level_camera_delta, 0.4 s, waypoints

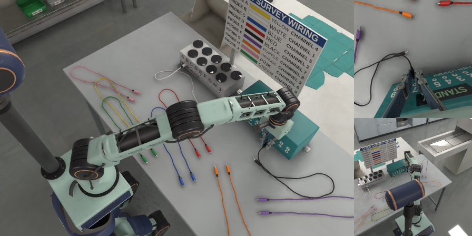R 331 1078 581, 1 100 0, -63 0 78, 10. Base. Camera 1134, -2 84 55, 100 2 0

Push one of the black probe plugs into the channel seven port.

R511502502499500500490
